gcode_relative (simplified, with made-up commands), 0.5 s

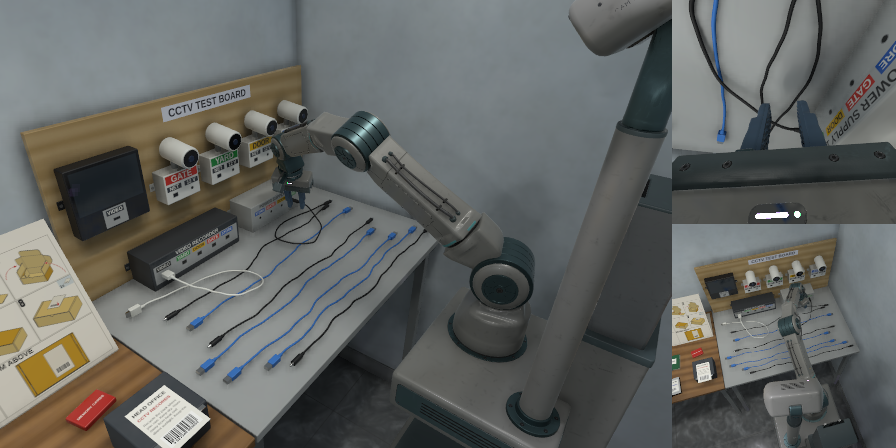R 710 -138 74, 12 -29 -95, 92 38 0, 28. Base. Camera -84 785 717, 49 -71 -51, -81 -59 3

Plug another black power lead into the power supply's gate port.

G91 G1 X-8.4 Y-105.6 Z-0.9 A-3.0 B-1.5 C-16.9 S27.7
